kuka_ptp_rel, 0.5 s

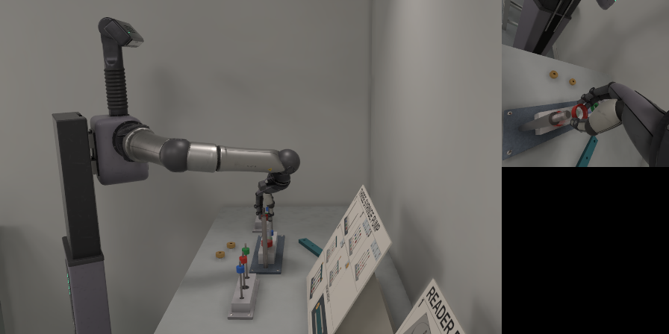R joints 103 85 68 78 -52 -93 -108, 379 -409 144, 0 0 -100, -15 99 0, 23, tips 12 20 104, 21 55 105, 5 57 105, -8 36 47. Torso joints 808. Base. Camera -221 -1709 604, 39 90 -21, 91 -40 -4

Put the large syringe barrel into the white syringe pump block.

PTP_REL {A1 -0.90, A2 -0.17, A3 -0.88, A4 -0.19, A5 0.31, A6 1.36, A7 -1.08}
GRIP(8.7)
